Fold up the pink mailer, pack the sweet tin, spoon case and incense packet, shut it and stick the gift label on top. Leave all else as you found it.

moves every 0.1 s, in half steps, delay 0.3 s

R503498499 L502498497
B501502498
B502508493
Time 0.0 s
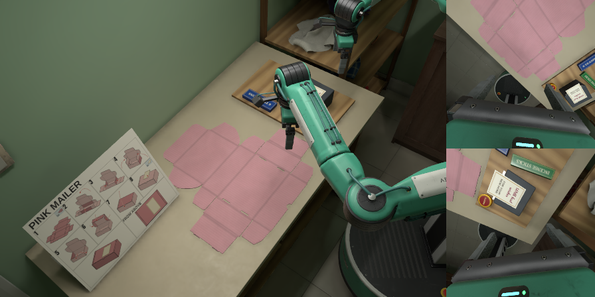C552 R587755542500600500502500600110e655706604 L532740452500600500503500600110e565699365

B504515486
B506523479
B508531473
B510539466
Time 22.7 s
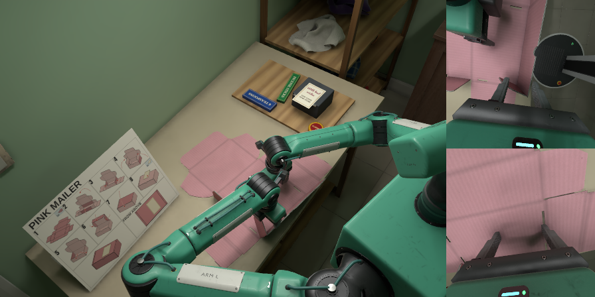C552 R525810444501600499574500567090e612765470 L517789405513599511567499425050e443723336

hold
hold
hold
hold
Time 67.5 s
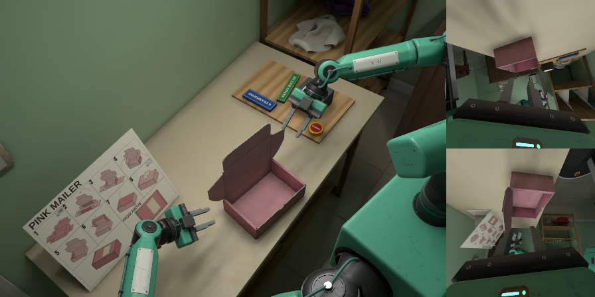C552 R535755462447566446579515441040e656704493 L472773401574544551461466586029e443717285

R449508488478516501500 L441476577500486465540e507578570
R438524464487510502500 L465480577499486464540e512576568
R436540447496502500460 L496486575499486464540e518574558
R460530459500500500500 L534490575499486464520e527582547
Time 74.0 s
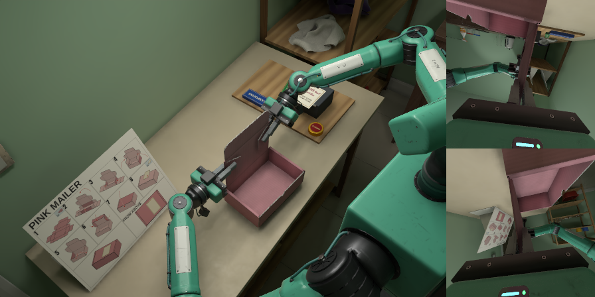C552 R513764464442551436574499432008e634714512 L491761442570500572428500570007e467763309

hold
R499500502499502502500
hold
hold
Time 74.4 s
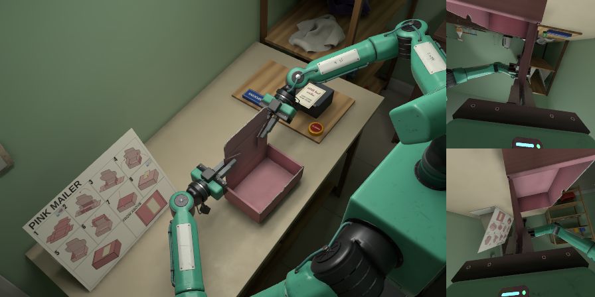C552 R513764465443551436575499434008e633714517 L491760442568500573427500568007e469762310

hold
hold
hold
hold
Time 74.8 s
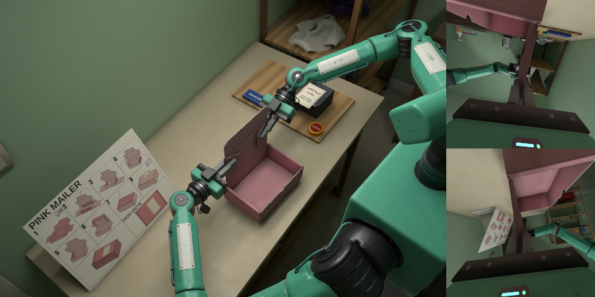C552 R513764466443551435575499434008e633714517 L491760443568500573427500568007e469763310

R490498524 L494498534
R479496553499504502500 L483498562500498500500
R474498569 L475498579
R473498570 L475500579
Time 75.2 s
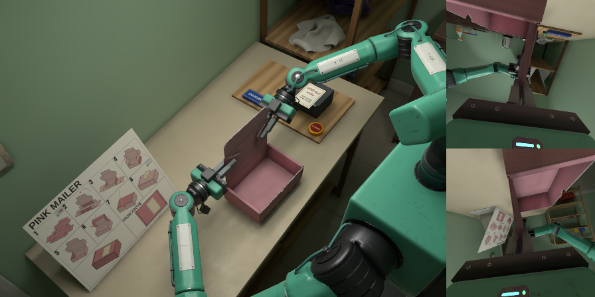C552 R513764466443551435575499434008e633714517 L491760443568500573427500568007e469763310

R475496567 L476498574
R478498566 L477498573500496500500
R477508568500506500500e472508497 L476508574
R478518566e470510496 L477520573
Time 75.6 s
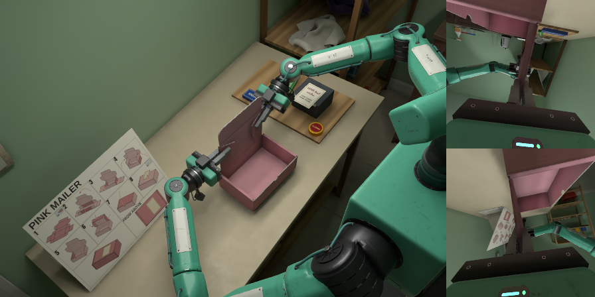C552 R508764479443551435575499434008e630716516 L486760456569500572428500569007e468764325

R484522549 L481524554
R489520529 L487520532
R495510511 L493510515
hold
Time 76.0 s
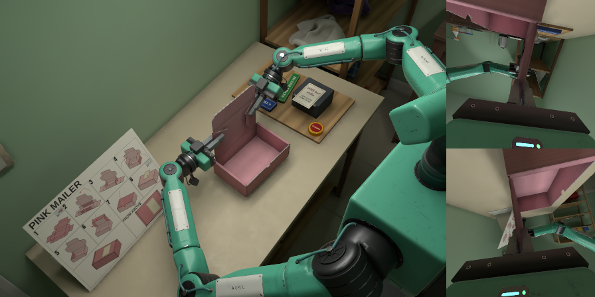C552 R504766494442551436574499433008e625718516 L481762471570500571429500570007e469763342

L499500502
hold
R499498497500502500540
R499498497502502501540
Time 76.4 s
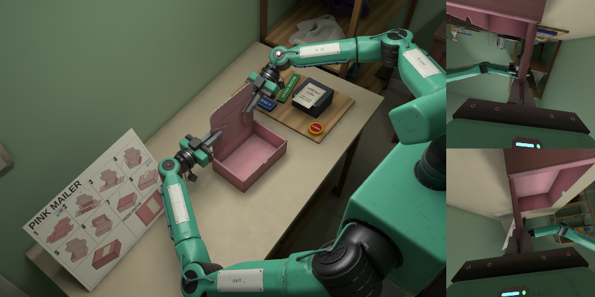C552 R502769498442550436574500433008e623720515 L480765475570500571429500570007e470764347

R501498498502502501540
R501498498500502500522
L501500498500500500500
hold
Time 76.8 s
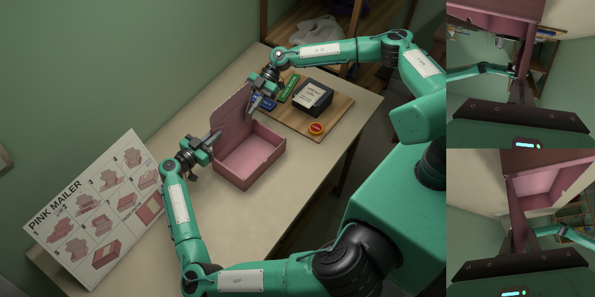C552 R502769498442550436574500432038e623720515 L480765476568500573427500568007e470764346

R505496503
R534488525
R565478551 L502500497
R586476562
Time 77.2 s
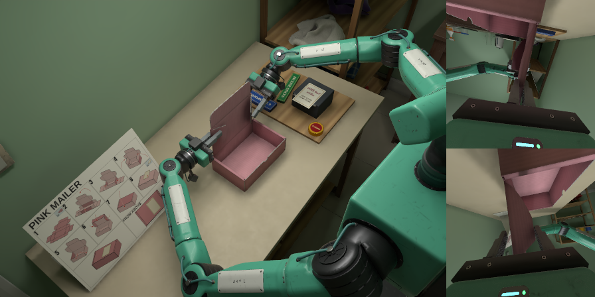C552 R502769498441550437573500432060e624720515 L480765476568500573427500568007e470764346

R589480554503498499500e561480504
R572488535510492499500
R555494517518486497500
R540500503526482495500
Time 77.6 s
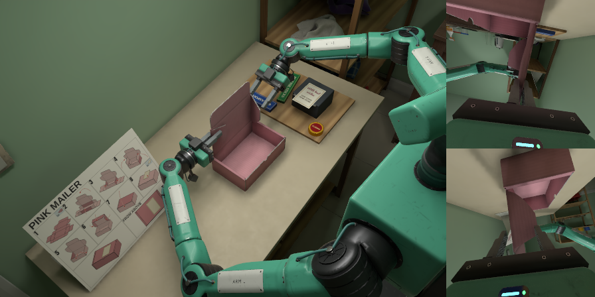C552 R511766505441550437573500432060e633719516 L480765476568500573427500568007e470764346

R534500502529480494500
R532502498531478495500
R533504497531478495500
R535506493531478495500
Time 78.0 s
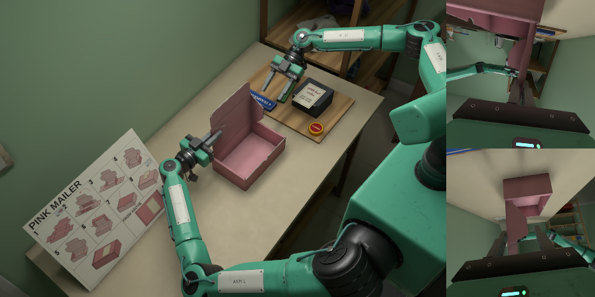C552 R526765512447559439578507438060e642714517 L480765476568500573427500568007e470764346

R536506491529480494500
R533506492529480494500
R533506492529478494500
R534508490531478495500
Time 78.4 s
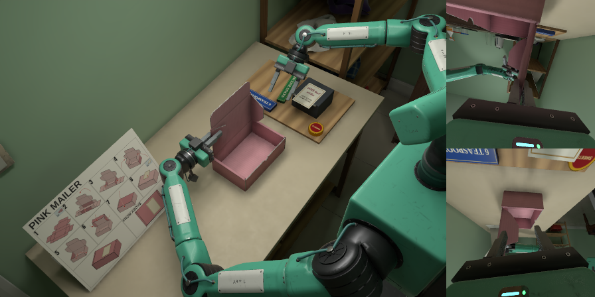C552 R533766512458573446587516454060e644709517 L480765476568500573427500568007e470764346

R534506490531478495500
R536506491531480495500
R536506491532480494500
R534506490529478494500
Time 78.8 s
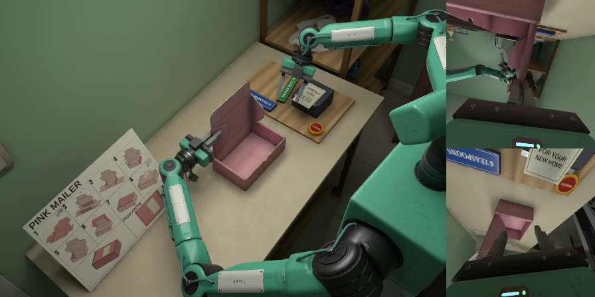C552 R540768510468585458594521472060e648705516 L480765476568500573427500568007e470764346

R534508490529478494500e508480498
R536506491531480495500e511480497
R534506490531480495522
R534508490529478494500
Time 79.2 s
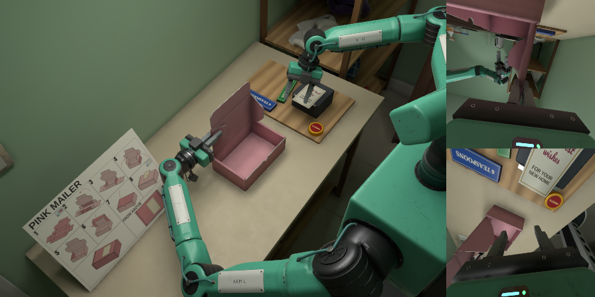C552 R547769509477593473597522492060e651702516 L480765476568500573427500568007e470764346

R533508492529478494500
R536508491529480494500
R536506491531480495500
R536508491531480495500
